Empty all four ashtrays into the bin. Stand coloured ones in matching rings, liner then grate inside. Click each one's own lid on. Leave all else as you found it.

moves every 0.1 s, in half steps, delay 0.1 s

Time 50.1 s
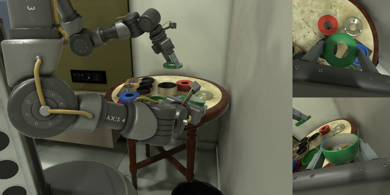C523 R540586417546525585582524449078e459539333 L531566492546587517534500406085e432536495

R507600449491514525500 L488544602501478498500
R504606462491514525500 L487544599500478500500
R504608471491514525500 L489542600500476500500
R503600484494514524500 L488540591500478500500
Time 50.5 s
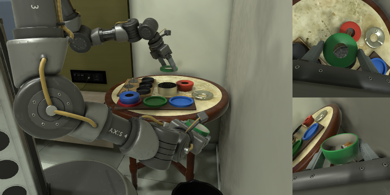C523 R542607407548538579572535440078e465540336 L528576514543587524549500413085e428533505

R500592489493514521500 L490536583502482501500e495490526
R498570495495510515500 L491526564500486500500
R499544497496506509500 L494516539500490500500
R501522498498504505500 L496506518
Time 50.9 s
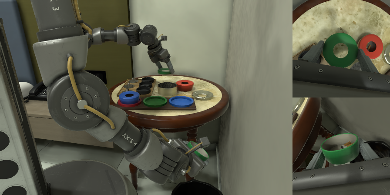C523 R542624405549547574561542433078e473540342 L526583529540587529560500420085e428532509

hold
hold
hold
R500500500512510516500 L500512500
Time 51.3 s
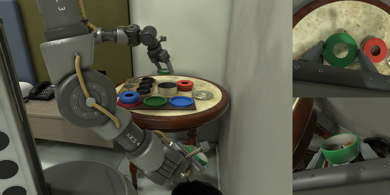C523 R542626405549548572560542432078e473540343 L526583531539587530561500421085e428531509

R500500500525524537500 L500528500
R502498501541540560500 L500542500
R500498500552550575500 L499548502501500498500
R500498500558554582500 L498548499
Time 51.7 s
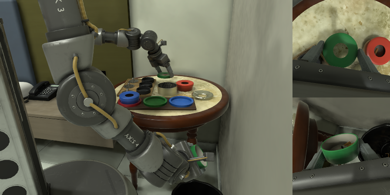C523 R542626405549548573518576438078e473540347 L526591531539587530561500421085e428531510

R498500499559556585500 L498540499
R500500500558556587500 L501532498
R500500500558556587500 L500524500
R500500500557556584500 L500518500
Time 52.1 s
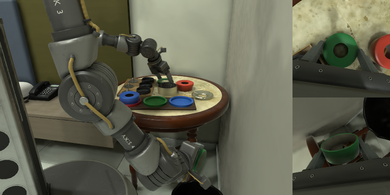C523 R542626405549548573446582482078e475540352 L526599531540587530561500420085e429530510

R499498502556554582500 L500512500500500500511
R499498502549548572500
R500500500537538556500
R501500498521522531500
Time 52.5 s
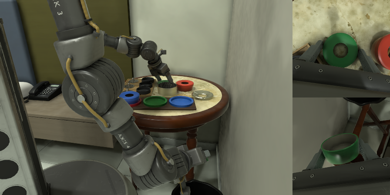C523 R542626405549548572415543530078e476540356 L526600531540587530561500420096e430530510

hold
R500500500502500501500
R500500500497498497500 L500498500
R500498500487486481500 L500488500
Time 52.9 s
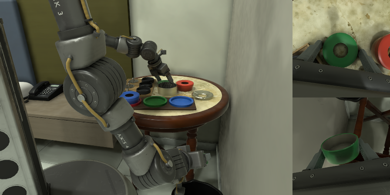C523 R542626405549548573414538533078e476540356 L526600531540587530561500420096e430530510

R498498499472472459500 L500476500
R501500498459460438500 L500454500e489502500
R500500500450452425500 L499436497500502500500e488504497
R501500498444446418500 L501420487500504500500
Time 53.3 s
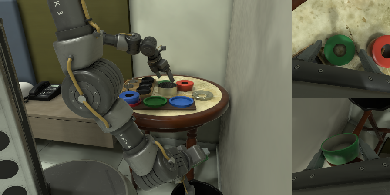C523 R542626405549548573433574496078e475540353 L526591530540587530560500420096e428531510

R498496499445446417500 L502414477500506500500
R500484500447446417500 L505418459500510500500
R499468502452448420500 L508428442499512502500
R500442504458450418500 L511444426499516502500
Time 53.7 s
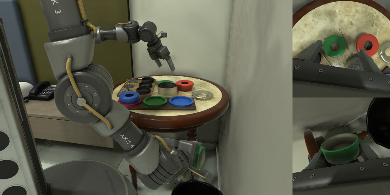C523 R542623405549546574495586449078e471541348 L527574522542587527555500416096e428533506

R499418506461450415500 L511458415500518500500
R498400514464452412500 L508468412500520500500
R497392523466452408500e460496456 L509468410500520500500
R495392535471458413500 L512468409500520500500
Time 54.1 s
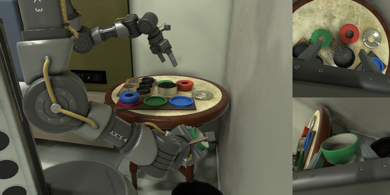C523 R542603408548536580562550440078e461540338 L529566504545587521542500409096e431535497

R496396544476464420500 L513470407500522500500
R493404556487474435500 L512472409500522500500
R490410568496480450500 L513472407500520500500
R490424581506486467500 L512476409500520500500
